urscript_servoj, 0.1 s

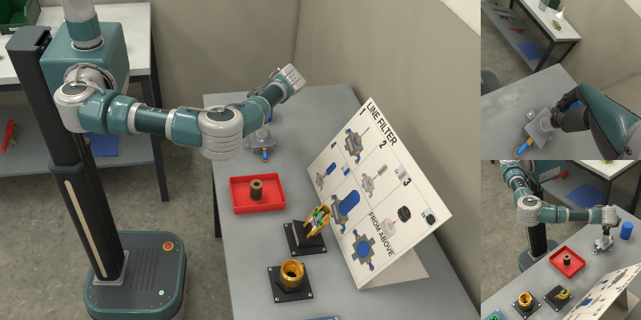R joints 92 19 -99 80 -52 65 112, 496 93 119, -2 1 -100, -47 88 1, 0, tips 29 49 119, 23 55 125, 7 59 126, -10 43 56, -22 41 51. Torso joints 731. Base. Camera 424 -958 968, 1 71 -70, 100 0 1
servoj([1.5973, 0.3343, -1.7294, 1.3943, -0.9044, 1.1260, 1.9585])
rq_move(255)
set_thumb([0.029, 0.049, 0.119])
set_index([0.023, 0.055, 0.125])
set_middle([0.007, 0.059, 0.126])
set_ring([-0.010, 0.043, 0.056])
set_little([-0.022, 0.041, 0.051])
set_torso([0.731])
set_base([0.000, 0.000, 0.0000])

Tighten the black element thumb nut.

servoj([1.5965, 0.3341, -1.7298, 1.3768, -0.9109, 1.1313, 1.9420])
rq_move(241)
set_thumb([0.016, 0.035, 0.123])
set_index([0.023, 0.058, 0.125])
set_middle([0.006, 0.060, 0.124])
set_ring([-0.010, 0.043, 0.057])
set_little([-0.022, 0.041, 0.052])
